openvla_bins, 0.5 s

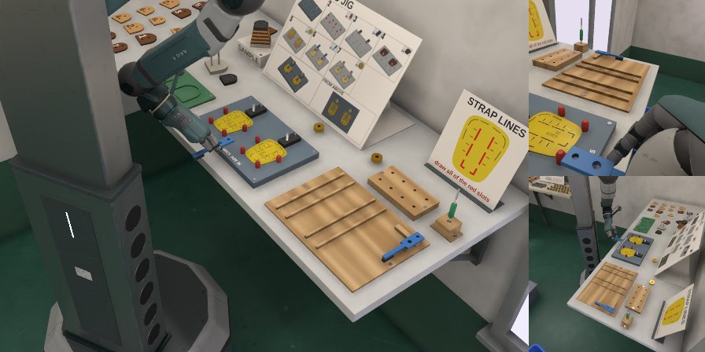R -117 -73 1468, 43 42 80, 58 55 -60, 8, tips 15 31 124, 15 62 125, 7 45 62. Base. Camera 1823, 2 -74 -67

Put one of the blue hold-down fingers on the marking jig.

128 128 128 128 128 128 0 128 128 128 128 128 128 128 128 128 237 128 128
